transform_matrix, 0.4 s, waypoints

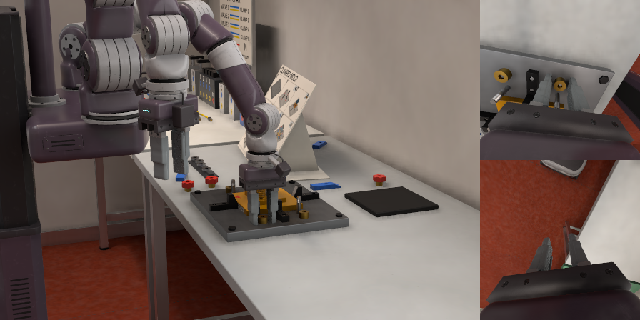R 108 -475 251, 0 -1 -100, 87 49 0, 34. L 381 -176 34, 0 -1 -100, -100 1 0, 33. Base. Camera -168 -1688 592, 30 92 -26, 95 -32 -1
right matrix: -0.494 0.870 0.001 0.108 0.870 0.494 -0.005 -0.475 -0.005 -0.002 -1.000 0.251; gripper: 0.034
left matrix: -0.008 -1.000 0.000 0.381 -1.000 0.008 -0.007 -0.176 0.007 0.000 -1.000 0.034; gripper: 0.033
base: 0.000 0.000 0.000

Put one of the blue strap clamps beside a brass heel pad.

right matrix: -0.494 0.870 0.003 0.108 0.870 0.494 -0.007 -0.475 -0.008 0.000 -1.000 0.251; gripper: 0.035
left matrix: -0.009 -1.000 -0.004 0.372 -1.000 0.009 -0.008 -0.160 0.008 0.004 -1.000 0.092
base: 0.000 -0.001 0.000
